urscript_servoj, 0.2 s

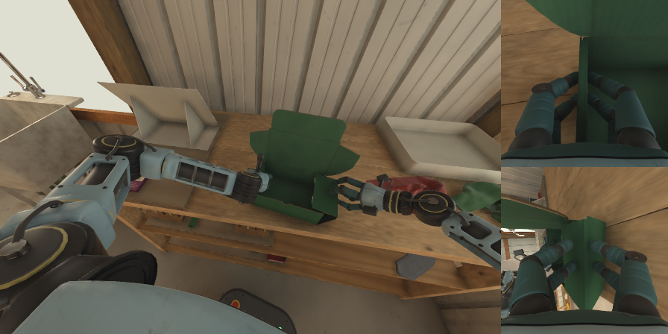R joints 65 61 -85 99 -52 33 -77, 522 -118 924, 28 81 -52, 2 -55 -84, 22, tips 19 -23 129, 19 15 127, -19 20 128, -19 -20 129. L joints 73 47 -100 122 -160 77 2, 511 145 890, 72 7 -69, 6 -100 -4, 3, tips 19 9 130, 19 -10 131, -19 -10 131, -19 9 130. Torso joints 697. Base. Head 22 48. Camera 126 28 1396, 62 25 -74, 38 -93 0
servoj([1.1400, 1.0581, -1.4772, 1.7325, -0.9056, 0.5827, -1.3408]) # right
rq_move(205) # right
set_thumb([0.019, -0.023, 0.129]) # right
set_index([0.019, 0.015, 0.127]) # right
set_middle([-0.019, 0.020, 0.128]) # right
set_ring([-0.019, -0.020, 0.129]) # right
servoj([1.2659, 0.8145, -1.7425, 2.1301, -2.7933, 1.3491, 0.0350]) # left
rq_move(248) # left
set_thumb([0.019, 0.009, 0.130]) # left
set_index([0.019, -0.010, 0.131]) # left
set_middle([-0.019, -0.010, 0.131]) # left
set_ring([-0.019, 0.009, 0.130]) # left
set_torso([0.697])
set_base([0.000, 0.000, 0.0000])
set_head([0.3846, 0.8370])

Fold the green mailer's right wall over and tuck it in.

servoj([1.4572, 1.0009, -1.7393, 1.9018, -1.5046, 0.5329, -0.6744]) # right
rq_move(129) # right
set_thumb([0.019, -0.035, 0.131]) # right
set_index([0.019, 0.038, 0.131]) # right
set_middle([-0.019, 0.042, 0.131]) # right
set_ring([-0.019, -0.042, 0.132]) # right
servoj([1.2600, 0.8153, -1.7486, 2.1301, -2.8161, 1.3455, 0.0446]) # left
rq_move(255) # left
set_thumb([0.019, -0.012, 0.117]) # left
set_index([0.019, 0.024, 0.106]) # left
set_middle([-0.019, 0.025, 0.106]) # left
set_ring([-0.019, -0.025, 0.107]) # left
set_base([0.000, 0.000, 0.0004])
set_head([0.3826, 0.8371])
